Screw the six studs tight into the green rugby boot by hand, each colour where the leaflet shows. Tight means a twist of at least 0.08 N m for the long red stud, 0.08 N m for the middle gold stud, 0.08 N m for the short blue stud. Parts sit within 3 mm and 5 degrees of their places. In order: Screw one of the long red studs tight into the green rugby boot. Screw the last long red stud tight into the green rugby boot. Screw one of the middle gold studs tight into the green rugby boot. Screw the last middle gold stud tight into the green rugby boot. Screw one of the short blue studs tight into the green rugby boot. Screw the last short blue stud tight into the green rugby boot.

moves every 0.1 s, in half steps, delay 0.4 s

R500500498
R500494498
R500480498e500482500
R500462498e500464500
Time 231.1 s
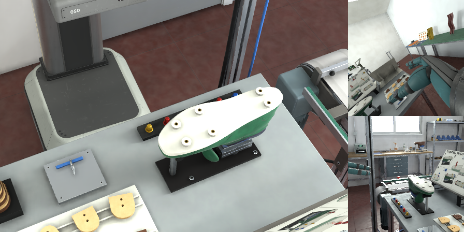C554 R395706491584527452451500413080t513490603i518589604m503590605e431684580

R500450498e500450500
R500452498e500450500
R502460498e500454500
R502478498
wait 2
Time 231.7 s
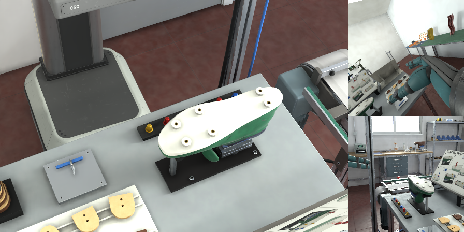C554 R395699490584527452451500413080t513490603i518589604m503590605e431676580

hold
R500498500
hold
hold
B506500501
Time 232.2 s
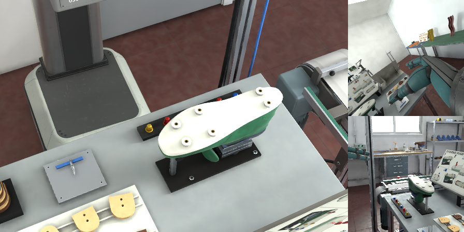C554 R395695490584527452451500413080t513490603i518589604m503590605e431673580

B517500502
B530499503
B541499505
B551499507
B559499507
B564499507
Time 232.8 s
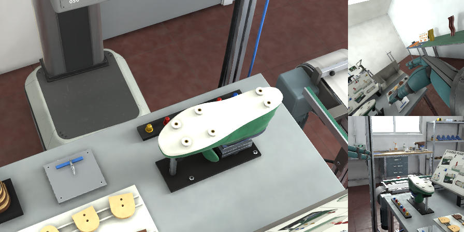C554 R396695487584527453451499413080t513490603i518589604m503590605e434673574

B566500508
B565500508
B561499508
B554499507
B545499505
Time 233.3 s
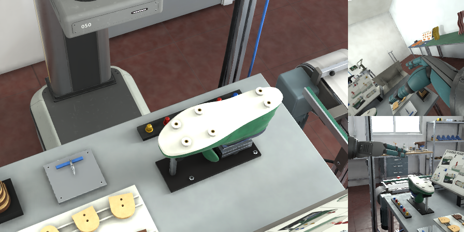C554 R411695458585527455453500412080t513490603i518589604m503590605e446673545

R500498502 B534499504
B521500503
hold
hold
hold
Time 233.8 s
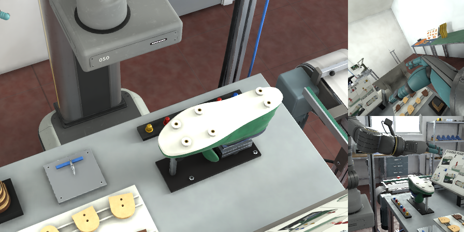C554 R425695431586528457455500411080t513490603i518589604m503590605e458673521

hold
hold
hold
hold
hold
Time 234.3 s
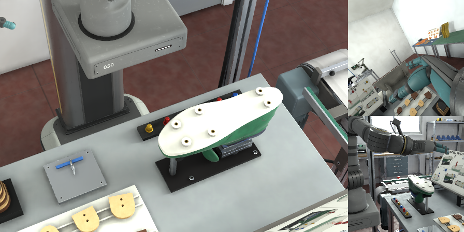C554 R427695428586527457456500410080t513490603i518589604m503590605e459673519

hold
Ri501500500m501500500
Ri502500500
Rm502500500
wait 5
R508502497500498504500
R527510492497490512500
R551520485492482526500
R578532479485470537500
R604542479481460551500
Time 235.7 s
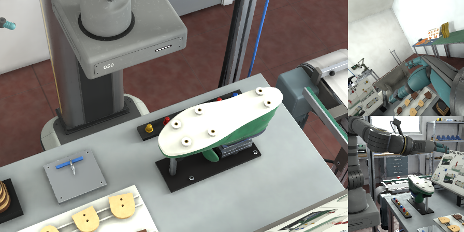C554 R427695428586528457456500410080t513490603i520589604m506590605e459673519

R628552480474450560500
R647560488467440568500
R660568499459432573500
R670574511451424577500
R671578525443416578500
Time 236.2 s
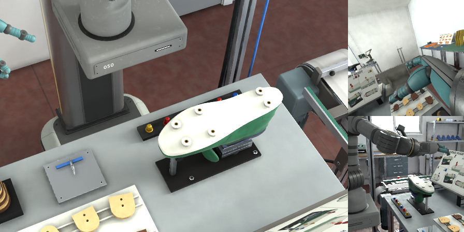C554 R443702425583547471478481404080t513490603i520589604m506590605e461672519

R666580539437410576500
R655578550433408570500e525500510
R642574558434408562500e527500510
R626570561436410554500
R610562563441414544500
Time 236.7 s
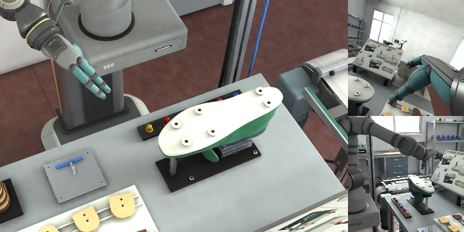C554 R480720427554583487551456426080t513490603i520589604m506590605e465672521

R590554560445422536500
R571542553454434527500
R551532542467448520500
R532522528479466513500
R517512513487482507500
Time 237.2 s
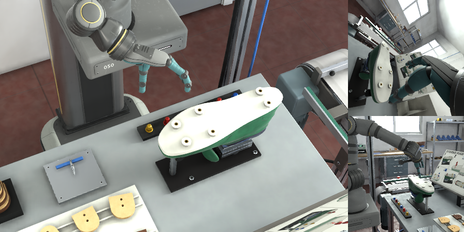C554 R509737440527591469596472502080t513490603i520589604m506590605e470672524

hold
hold
hold
hold
hold
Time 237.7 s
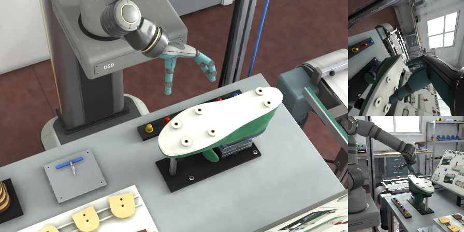C554 R519743447527587458592489537080t513490603i520589604m506590605e471672525

R498498498
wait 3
R511502513508500503500t500505501i500492501m500494500e512500507
R526502532516502507500t500511501i500486501m500489500e515502517
R544504555519504511500t500512501i500486501m500488500e520502533
R557504574521504511500t500512500i500489500m500488500e519504545
R564508586521504511500t500511500i500489500m500488500e520506553
R570516593521504511500t500512500i500490500m500488500e519508551
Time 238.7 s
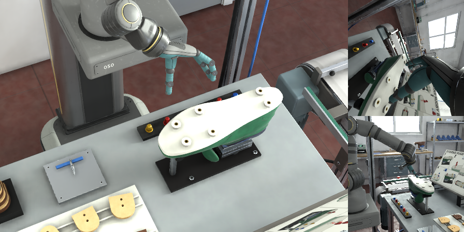C554 R520743449526588460592489537080t513492604i520584605m506586605e473672526

R568536593521504511500t500512500i500489500m500488500
R563558582521504511500t500511500i500495500m500489500
R546588561521504511500t500508500i500494500m500495500
R532608538521504511500t500503500m500496500
R515620515519504511500t500500499i500498500
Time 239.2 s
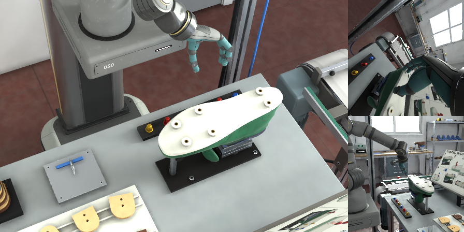C554 R534745468516595474595492532042t513511605i520565606m505567605e477673537

R508622503519504509500t500507499i500495499m500494499
R504614496519504509500t500502500i500499500m500499500
R502600496517504511500t500505499i500497499m500498499
R500582498511502509500t500498500i500502500m500502500
R498562500
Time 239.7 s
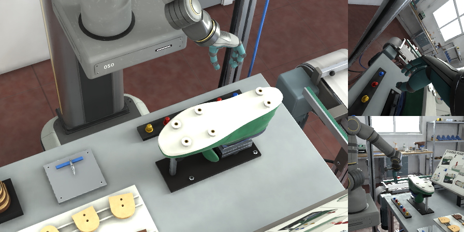C554 R542768479506599490596497527026t513519604i520558606m505558605e471673512

R498536500
hold
R500502500
hold
R500500498
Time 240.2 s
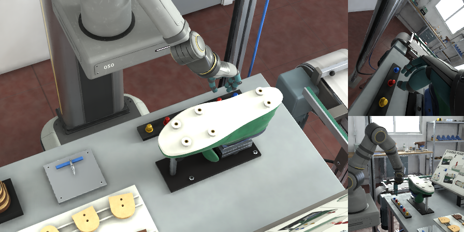C554 R542788479500600501597500525023t513522604i520557605m505557605e470683490

R500502498
R500518498500502500500
R500534500
R500544500
R498542500
R498532498
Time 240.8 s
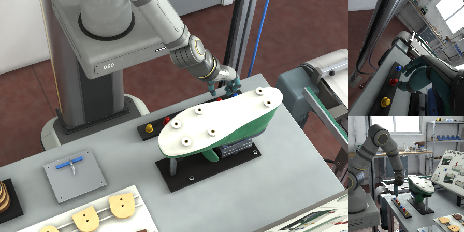C554 R542789479500600500597500525024t513521604i520558605m505558605e470684488

R498522498
R500512500
hold
hold
hold
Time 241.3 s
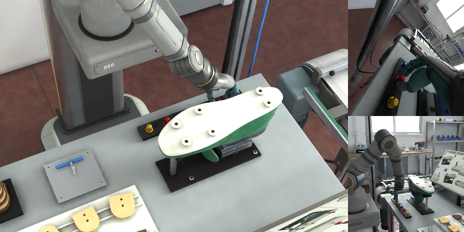C554 R542798479500600500597500525024t513521604i520558605m505558605e470690480

R500498498500502500500t500504500i500496500m500496500
hold
Ri500495500m500496500
R498500500t500503500i500495500m500495500
Rt500503500i500495500
Ri500495500m500495500
